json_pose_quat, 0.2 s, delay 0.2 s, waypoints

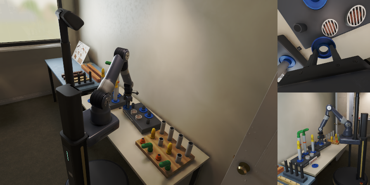R 456 91 137, -1 0 -100, -45 -89 1, 42. Base. Camera -616 -822 1085, 70 52 -49, 63 -77 8
{"arm": {"position": [0.456, 0.091, 0.137], "rotation": [0.002, 0.973, -0.230, -0.005], "gripper": 0.042}, "base": [0.000, 0.000, 0.000]}

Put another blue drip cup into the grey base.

{"arm": {"position": [0.544, 0.102, 0.159], "rotation": [0.002, 0.983, -0.184, -0.004], "gripper": 0.035}, "base": [-0.001, 0.000, 0.000]}
